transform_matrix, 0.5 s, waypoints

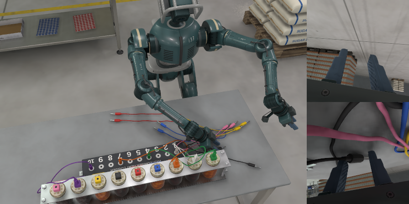R 625 78 840, 20 67 -71, -96 28 0, 36. L 642 444 958, 25 67 -70, -94 34 -1, 36. Base. Camera 1275 -384 2050, -64 13 -76, 21 98 -1
right matrix: -0.196 -0.961 0.196 0.625 -0.684 0.278 0.674 0.078 -0.702 -0.002 -0.712 0.840; gripper: 0.036
left matrix: -0.231 -0.941 0.249 0.642 -0.663 0.339 0.667 0.444 -0.712 -0.011 -0.702 0.958; gripper: 0.036
base: 0.000 0.000 0.000

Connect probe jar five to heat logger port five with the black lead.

right matrix: -0.196 -0.961 0.197 0.625 -0.683 0.278 0.676 0.079 -0.704 -0.001 -0.710 0.832
